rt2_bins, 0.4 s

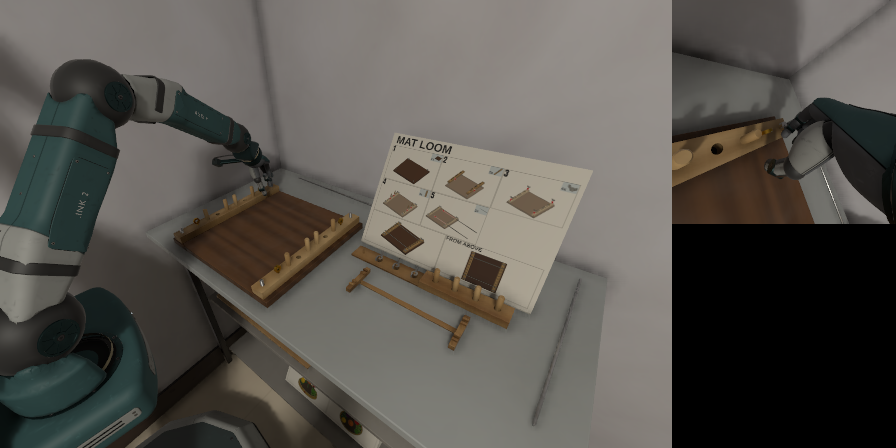R 629 336 63, 10 -10 -99, 76 65 1, 26, tips 15 18 124, 14 76 125, 6 44 74. Base. Camera 194 -486 526, 55 61 -57, 73 -69 -4

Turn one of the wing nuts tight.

0 129 143 129 128 128 133 189 128 128 128 129 127 128 128 128 128 128 128 128
